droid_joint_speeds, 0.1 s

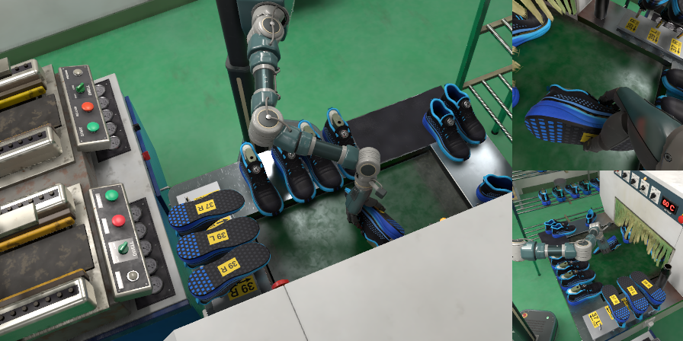R joints 63 81 -77 79 -113 78 -25, 462 -615 91, 49 -3 -87, -74 -55 -40, 70, tips 13 1 125, 20 90 126, 4 83 126, -12 80 122, -28 88 110. Torso joints 712. Base. Camera 441 -1414 1711, -20 48 -85, 97 20 -11

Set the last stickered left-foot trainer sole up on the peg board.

[-0.01, 0.40, 0.12, 0.37, 0.25, -0.33, 0.41, 0.43, 0.000, 0.000, 0.000, 0.000, 0.000, 0.000, 0.000, 0.000, 0.000, 0.000, 0.000, 0.000, 0.000, 0.000, 0.000, 0.000, 0.000, 0.000, 0.00]
